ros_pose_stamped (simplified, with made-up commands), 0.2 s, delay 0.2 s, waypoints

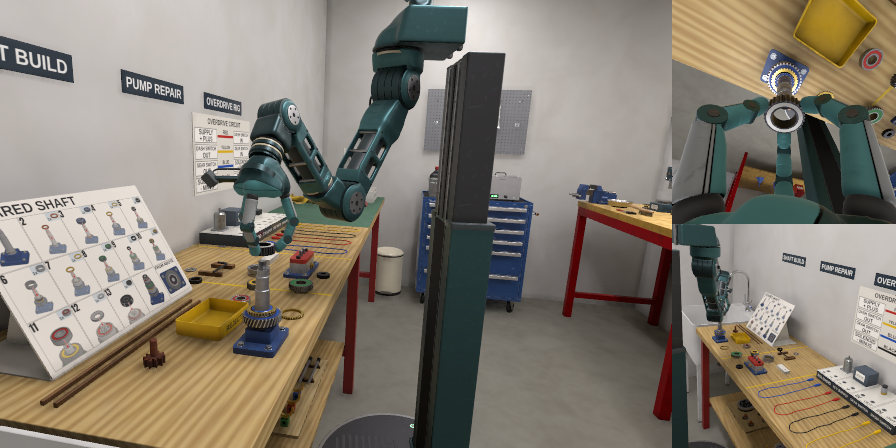R 352 377 198, 0 0 -100, -24 -97 0, 41, tips 0 -28 152, 25 15 152, -25 15 152. Base. Camera 209 1095 381, 1 -98 -19, -100 -2 4
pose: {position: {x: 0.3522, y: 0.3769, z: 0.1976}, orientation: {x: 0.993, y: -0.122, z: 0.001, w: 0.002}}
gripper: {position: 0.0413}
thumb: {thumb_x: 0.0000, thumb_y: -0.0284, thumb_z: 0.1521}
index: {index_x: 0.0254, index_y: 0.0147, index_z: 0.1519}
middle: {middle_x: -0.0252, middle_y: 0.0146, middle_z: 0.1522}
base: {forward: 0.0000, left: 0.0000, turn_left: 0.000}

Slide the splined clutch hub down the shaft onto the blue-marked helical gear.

pose: {position: {x: 0.3522, y: 0.3769, z: 0.1826}, orientation: {x: 0.992, y: -0.123, z: 0.001, w: 0.000}}
gripper: {position: 0.0274}
thumb: {thumb_x: 0.0000, thumb_y: -0.0064, thumb_z: 0.1425}
index: {index_x: -0.0004, index_y: -0.0002, index_z: 0.1380}
middle: {middle_x: 0.0015, middle_y: -0.0013, middle_z: 0.1375}
base: {forward: 0.0001, left: 0.0000, turn_left: 0.001}
